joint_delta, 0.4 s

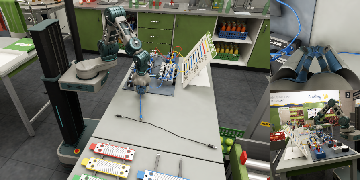R joints -38 85 23 111 -14 57 92, 447 -94 885, -3 23 -97, -62 -77 -16, 1, tips 0 -9 160, 11 0 160, 0 11 160, -11 0 160. Torso joints 568. Base. Camera 572 -1043 1584, -14 80 -59, 99 17 -1

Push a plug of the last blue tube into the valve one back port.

R466504367506554574483499t500511494i484500493m500485493r514500493 B500500500
